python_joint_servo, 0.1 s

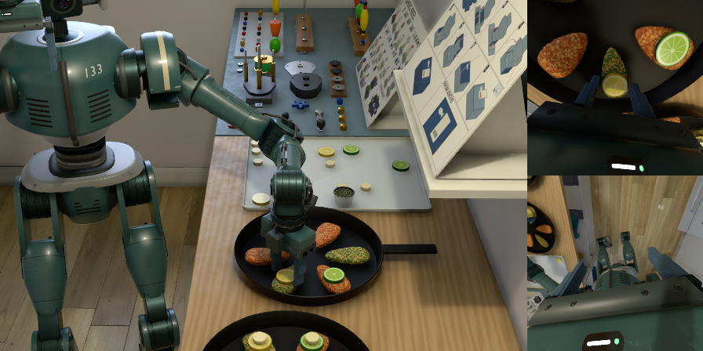R joints 159 15 -117 76 -27 105 -126, 346 -67 475, 0 0 -100, 0 -100 0, 110. L joints 49 49 -36 81 61 -104 134, 508 393 39, 0 -1 -100, 88 48 0, 54. Torso joints 393. Base. Camera 1650 70 1014, -82 20 -53, 24 97 -1
right.servo_j([2.766, 0.258, -2.037, 1.330, -0.467, 1.834, -2.205])
right.gripper.move(0.110)
left.servo_j([0.856, 0.856, -0.623, 1.410, 1.061, -1.822, 2.345])
left.gripper.move(0.054)
torso.move(0.393)
base.move(0.000, 0.000, 0.000)

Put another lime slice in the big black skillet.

left.servo_j([0.859, 0.856, -0.621, 1.411, 1.062, -1.826, 2.346])
